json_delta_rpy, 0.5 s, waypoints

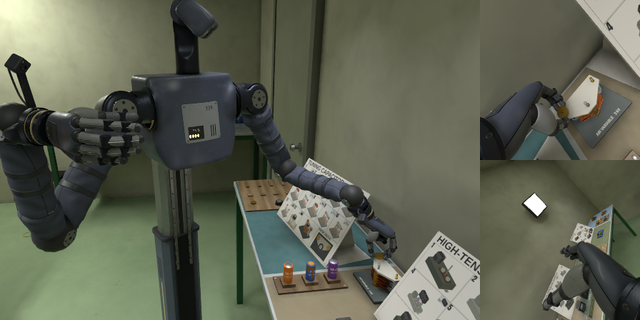R 423 -316 602, 32 95 -4, 95 -32 -1, 96, tips 15 -12 123, 21 106 124, 4 106 125, -13 107 122, -28 104 102. L 506 421 82, -1 1 -100, -75 -67 0, 20, tips 16 -29 124, 23 -65 125, 6 -64 125, -9 -41 57, -22 -41 52. Base. Camera 939 -496 711, -75 58 -32, 62 79 0

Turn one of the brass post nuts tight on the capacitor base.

{"right": {"position": {"x": 0.7, "y": 0.7, "z": -0.2}}, "left": {"position": {"x": 0.5, "y": 1.1, "z": 0.5}, "rotation": {"roll": -0.5, "pitch": -0.6, "yaw": -6.7}, "grip": 0.30, "thumb": {"thumb_x": -0.3, "thumb_y": 4.5, "thumb_z": 0.6}, "index": {"index_x": 0.2, "index_y": -3.7, "index_z": 0.2}, "middle": {"middle_x": 0.0, "middle_y": -3.3, "middle_z": 0.2}, "ring": {"ring_x": 0.0, "ring_y": 0.0, "ring_z": 0.9}, "little": {"little_x": 0.3, "little_y": -0.1, "little_z": 0.2}}}
